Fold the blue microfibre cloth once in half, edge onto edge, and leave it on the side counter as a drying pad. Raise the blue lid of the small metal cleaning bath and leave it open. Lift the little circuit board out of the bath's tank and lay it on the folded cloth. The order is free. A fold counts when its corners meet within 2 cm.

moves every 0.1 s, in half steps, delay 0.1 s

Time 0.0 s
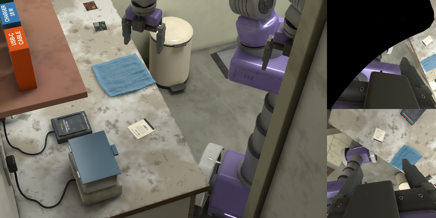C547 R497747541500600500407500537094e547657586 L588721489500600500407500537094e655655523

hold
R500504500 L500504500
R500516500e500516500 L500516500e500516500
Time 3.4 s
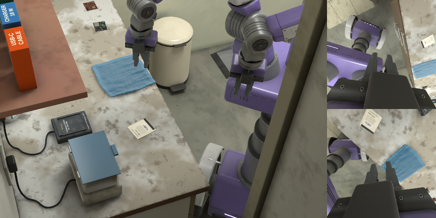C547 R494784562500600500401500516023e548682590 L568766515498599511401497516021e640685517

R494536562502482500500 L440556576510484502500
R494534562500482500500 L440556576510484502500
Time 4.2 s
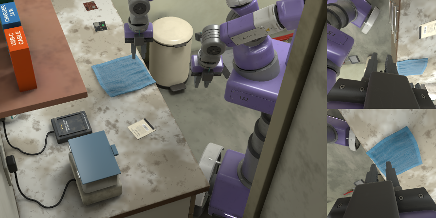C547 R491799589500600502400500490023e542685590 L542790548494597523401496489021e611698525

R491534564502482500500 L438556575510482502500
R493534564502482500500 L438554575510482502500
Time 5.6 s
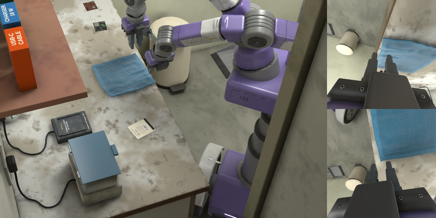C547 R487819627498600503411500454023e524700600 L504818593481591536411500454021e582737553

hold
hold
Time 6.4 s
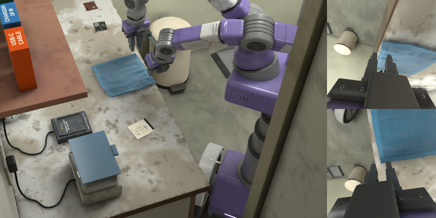C547 R487824627498600503412500453023e523702600 L504822593480591536412500452021e582739551

R500540502 L498542500e493532494
R502532500 L498532500e496530491
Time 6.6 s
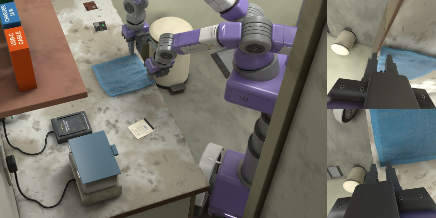C547 R486829627498600503412500452023e520706602 L504827593479591535414500449021e581742552

R500520500 L498520500
hold
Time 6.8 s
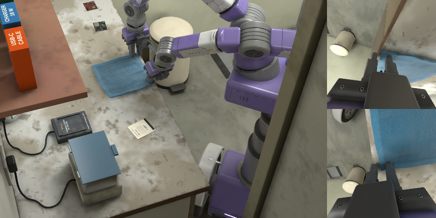C547 R487832627498600503412500452023e518708603 L504831593479591535414500449021e581745551

hold
R500504500500500500495e502500509 L500504500500500498495
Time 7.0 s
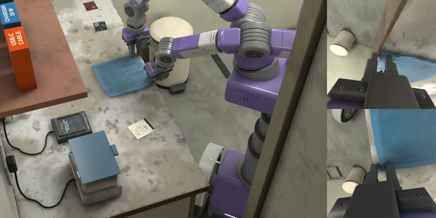C547 R487832627498600503412500452023e518709603 L504830593479591535414500449021e581746551

hold
hold
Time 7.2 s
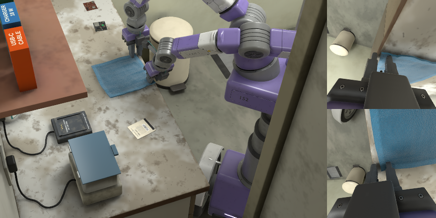C547 R487832627498600503412500452023e518708604 L504830593479591535414500449021e581746551

hold
R500504500500500498495 L502504500498500500495
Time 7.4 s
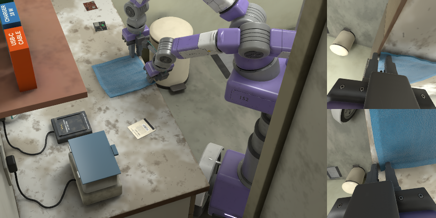C547 R486832627498600503412499452018e519708604 L504830593479591535414500449016e581746551

R502504500500500498495 L502504500498500500495
R502504500500500500495 L502504502500500500496
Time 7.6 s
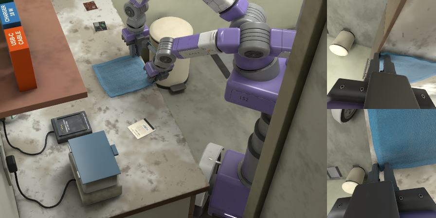C547 R486832627498600503412500452013e519708604 L504831593479591535414499449012e581746551

R502504500500500500496 L502504502500500498497
hold
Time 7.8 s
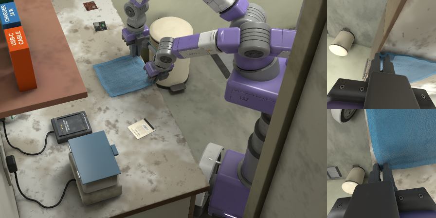C547 R486832627497600503412499452009e519708604 L504830593478591535414499449008e581746551

R500504500500500498497 L502504500500500500497
hold
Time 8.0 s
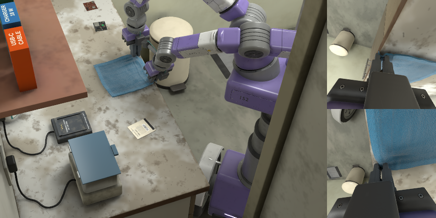C547 R486832628498600503412499452004e519708604 L503830593479591535414500449004e581746551

R500504500500500500497 L502504500500502498497
hold
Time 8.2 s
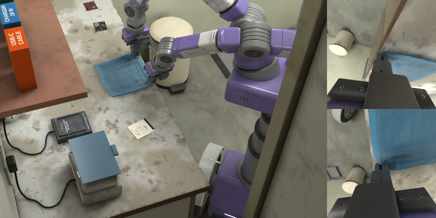C547 R486832627498600503412500452003e519708604 L504830593478591535414499449002e581745551

hold
R499484494500500498500 L499484494498500500505
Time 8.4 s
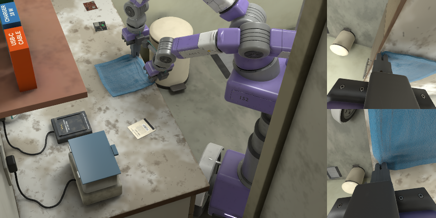C547 R486832627498600503412499452003e519708604 L504830593479591536414500449002e581746551

R497460487 L495460485
R489436475500502500505 L488434471497502504500
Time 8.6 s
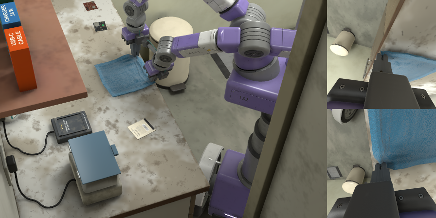C547 R486829627498600503412500452003e519707603 L503828592479591535414500449002e581745551

R485420462500504500500 L484420460496504507500
R483414454500504500500 L479414451496506511500
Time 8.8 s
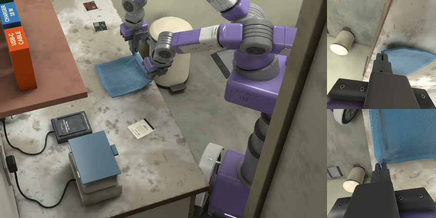C547 R485822623498600503412500453003e522703601 L502820589478591534413498450002e581741549

R480416449500506500500 L476416446496506511500
R477418444500506500500 L473416443493506513500
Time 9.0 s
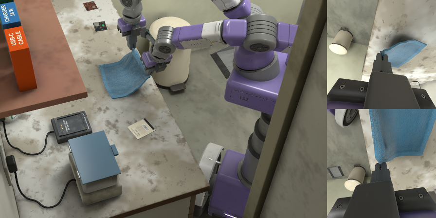C547 R483812618498600503411500454003e526697597 L499811583474591534412493452002e583735546

R475420442500506500500 L472418439493506515500
R475422440500506500500 L470422435490508518500
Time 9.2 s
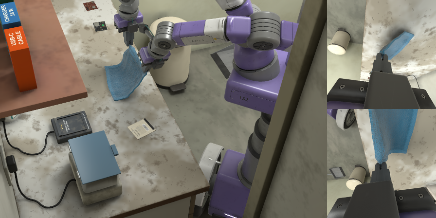C547 R480803612498600503410499456003e531693594 L496802577471590532412487454002e584731543

R476426436500506498500 L469424432489508522500
R475430432500506498500 L467428430487508524500
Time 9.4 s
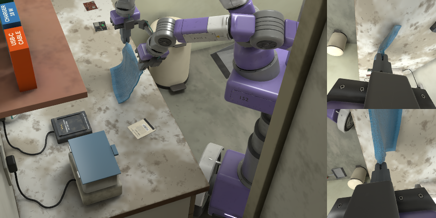C547 R478795605498600503409499459003e535690592 L493794570465589530412479458002e586728541

R479440432500506500500 L473438433487506524500
R499468453500506500500 L495466452493504515500e520474463
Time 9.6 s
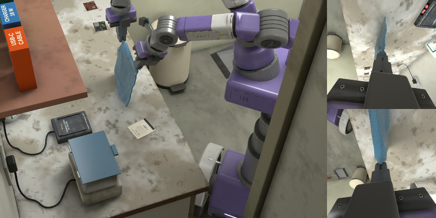C547 R475788598499600503408500461003e538688591 L490786562458587527413470461002e587724538

R525498478 L523496478500504502500
R541522500 L538522502504502493500
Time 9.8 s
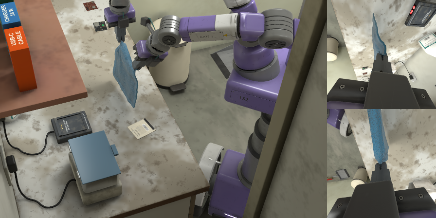C547 R476785594499600504407500462003e539687591 L490784558455585526414465463002e590721534

R546536513 L546536515504500489500
R551548521 L551548521502500490500
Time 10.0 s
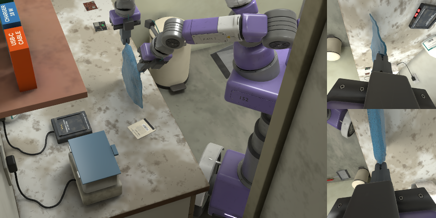C547 R481788594499600504407500462003e542686591 L495786559458586527412469463002e591719531

R552554523 L555556521
R556560524500502500500 L557560522500500498500
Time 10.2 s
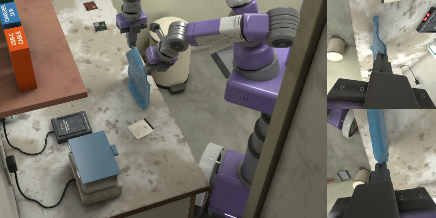C547 R486794596499600503407500462003e543685592 L500792561460587528411472463002e593717530

R557562522 L557562522
R557562522 L555562521
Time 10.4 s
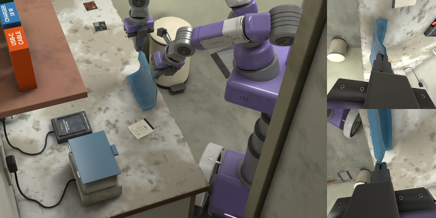C547 R492800599499600503407500463003e543685592 L507798563461587528411472463002e594715529

R552558523 L553560521
R542546517 L542548517
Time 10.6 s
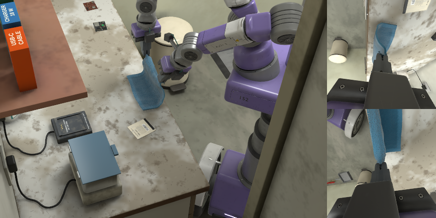C547 R498807601499600503407500463003e541686593 L512805566461588528411472463002e595713530

R528532512 L530532512
R515518507 L515516507
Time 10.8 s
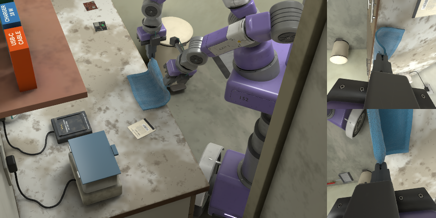C547 R502811603499600503407500463003e539687593 L517810567461588528411472463002e596713530

hold
L500502500
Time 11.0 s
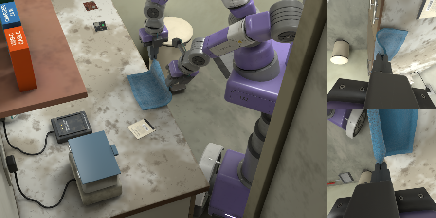C547 R504813603499600503407500463003e538688593 L518811568461588528411472463002e596712531

hold
R496500497 L498502498500500498500
R483504494 L483504493501500494500
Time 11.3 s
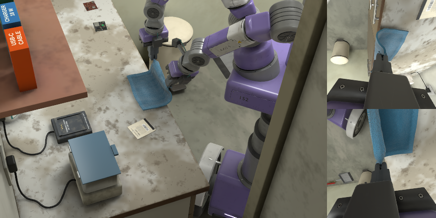C547 R504813603499600503407500463003e538688593 L518811568461588528411472463002e595713531

R467510489 L466510489504500491500
R451518482 L448518483504500489500
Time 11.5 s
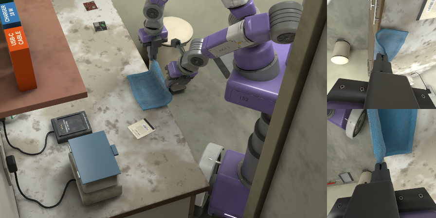C547 R502813603499600503407500463003e537688593 L517812567462588528411474463002e594714530

R439528477 L437528477504500489500
R439538479 L440538476504500493500
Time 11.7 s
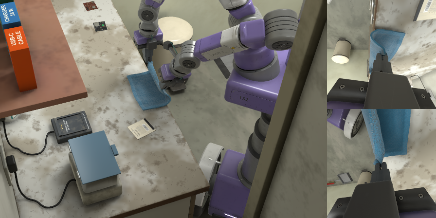C547 R497815601499600503407500463003e533691591 L511813566466589530410479462002e591721529

R445544481 L445546479
R456544485500500502500 L457544483
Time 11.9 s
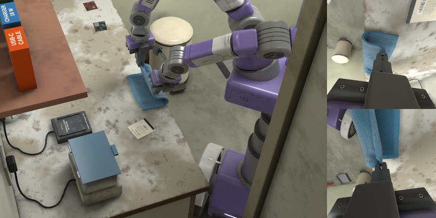C547 R491819599499600503407501463003e528695590 L505817563470590531409483462002e587730530

R469542490 L468540487
R479536492 L479534492
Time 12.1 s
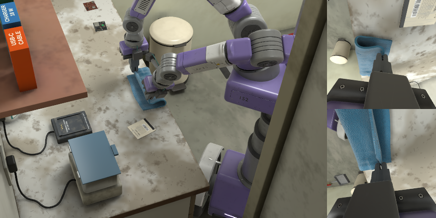C547 R487823597499600503407501463003e522700588 L501821561470590532409483462002e584738531

R487528495 L487530495500500500500
R492516498 L493518496
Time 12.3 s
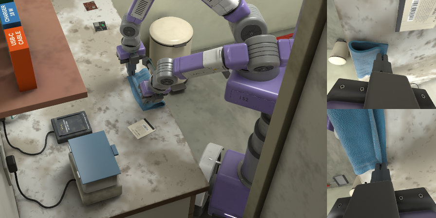C547 R483828596499600503407500463003e519703588 L497826560470590532409483462002e583744532

R498506500
hold
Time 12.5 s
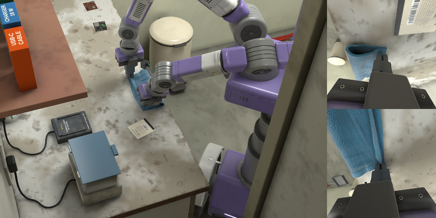C547 R482830596499600503407500463003e518705588 L496829560470590532409483462002e582746533

hold
R500500500500500500524 L500500500500500500525
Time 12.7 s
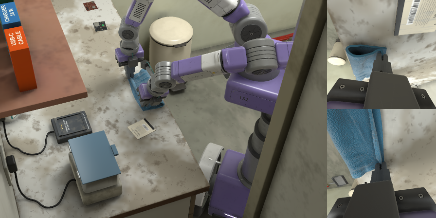C547 R482830596498600503407500463003e518705588 L496828560469590532409483462002e583746533

hold
hold
R500502500
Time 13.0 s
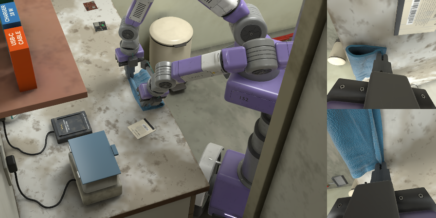C547 R482830596498600503407500463003e518705588 L496828560469590532409482462002e583746532

hold
hold
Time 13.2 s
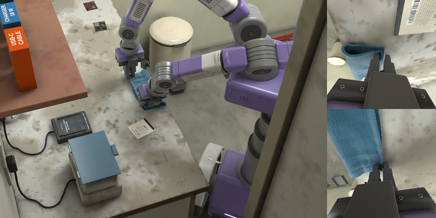C547 R482830596498600503407500463019e518705588 L496828560469590532409482462021e583746532

hold
R494498499 L496498499
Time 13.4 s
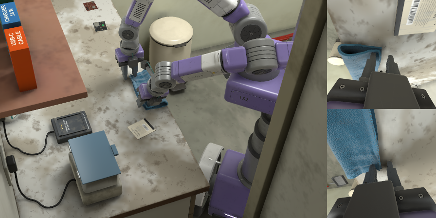C547 R482830596498600503407500463027e518705588 L496828560469590532409483462027e583746532

R491494496 L491494496
R491488496 L491488496
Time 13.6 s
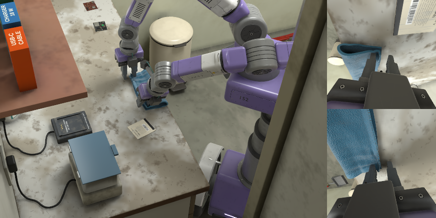C547 R482830595498600503407500463027e518705588 L496828560470590532409483462027e582747533

R495478497 L494480499
R496460497 L496460499
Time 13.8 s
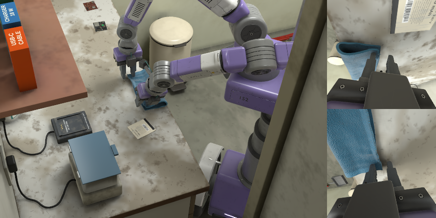C547 R481828595498600503407500463027e518705587 L495827559470590532409483462027e582747533

R496446499 L496444499
R498450500 L496446499
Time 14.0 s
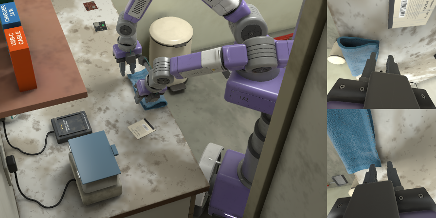C547 R480823595498600503407500463027e520702587 L494822559469590532409482462027e583745533

R498462500 L498460500
R498480500 L498478500
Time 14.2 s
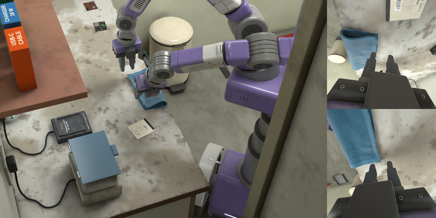C547 R480818595498600503407499463027e523699587 L494816559469590532409482462027e583742533

R498492500
hold
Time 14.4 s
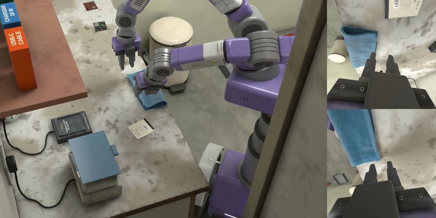C547 R480816595498600503407500463027e525697588 L494814559469590532409482462027e583740533

hold
R503498486496506501500 L516494491498502500500e509482477
R504494468489512504500 L537486481496504497500e517458465
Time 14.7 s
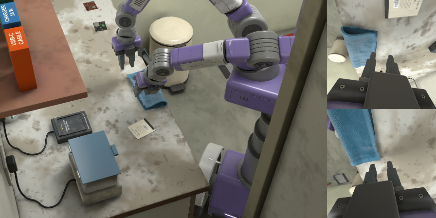C547 R480816595498600503407500463027e525697588 L494814559469590532409483462027e583740534

R504490450484518507500 L553476472495504497500
R504488440482522509500 L568474467493506494500
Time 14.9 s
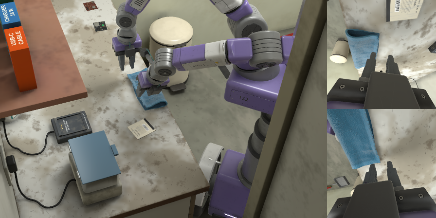C547 R480816591497600500406497467027e526696588 L497813557471590531409483463027e585736530

R508488432478526510500 L577468463493506494500
R506490428476526509500 L580468457491506492500
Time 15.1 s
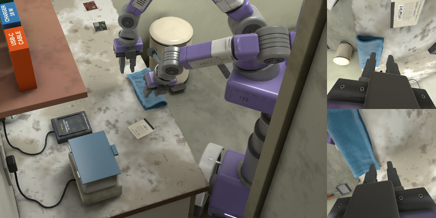C547 R481815587495600495404493473027e528695588 L502811555472591530408483465027e589728526

R506492428478526510500 L582466457491506492500
R505494427478526510500 L582466459491508492500
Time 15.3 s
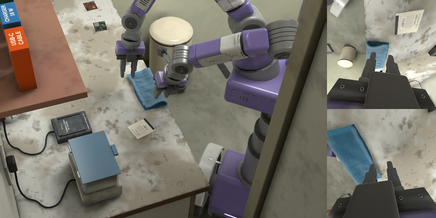C547 R482813577489598485402487486027e529693589 L513806549475593527407484468027e594720522

R505496427476526509500 L582468459491508492500
R506498430476526509500 L581470461491508492500e556448477
